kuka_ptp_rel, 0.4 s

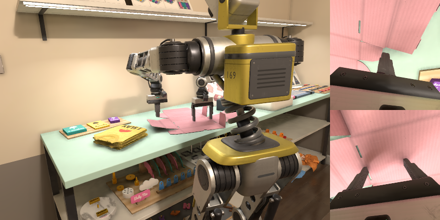R joints 85 18 -111 75 92 -67 57, 496 -86 21, 0 0 -100, -1 100 0, 95. L joints 87 17 -111 52 101 -71 34, 578 158 48, 0 0 -100, 0 100 0, 0. Torso joints 439. Base. Camera -636 446 387, 94 -26 -24, -27 -96 -4

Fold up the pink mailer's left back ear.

R: PTP_REL {A1 -1.94, A2 -0.99, A3 -0.20, A4 -2.37, A5 -0.63, A6 1.03, A7 -0.90}
L: PTP_REL {A1 -0.76, A2 -0.43, A3 0.34, A4 -2.25, A5 0.17, A6 -0.17, A7 -1.74}
